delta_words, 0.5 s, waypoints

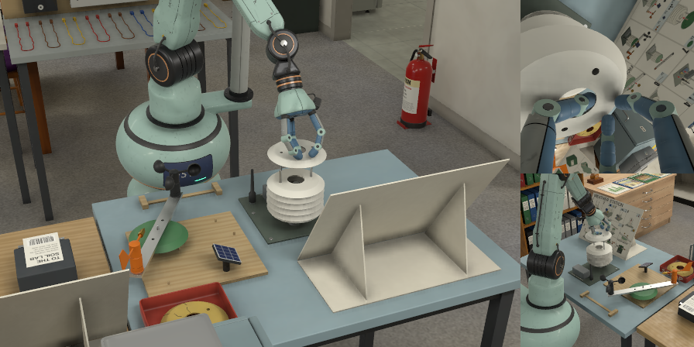R 98 762 1441, 20 85 -49, 31 -53 -79, 25, tips 0 -24 146, 16 10 144, -16 10 144. Base. Camera 979, 0 49 87, 100 0 0

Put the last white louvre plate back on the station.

R left 1 down 11 cw 1 tipright 2 close 4t500504498i500499499m500499500 B500500500
